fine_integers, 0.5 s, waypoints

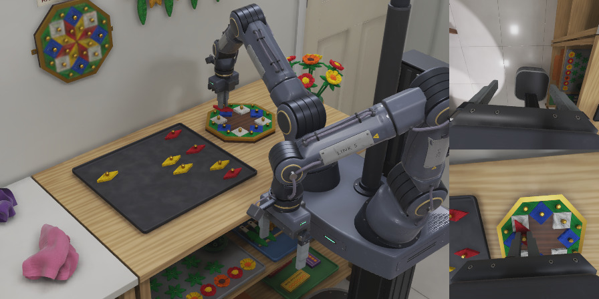R -51 -730 87, 0 -5 -100, -99 -11 0, 11. L 422 140 280, 0 0 -100, 0 -100 0, 110. Base. Camera 1110 868 1189, -49 -67 -55, -81 59 0
-5059,-73009,8676,23195,-20681,543,1119,42226,14036,28007,-31409,-1,28,11000,0,0,0

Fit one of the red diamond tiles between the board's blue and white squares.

-8355,-72931,6375,22740,-21153,536,733,42225,14025,28000,-31414,-2,15,11000,3,2,-1
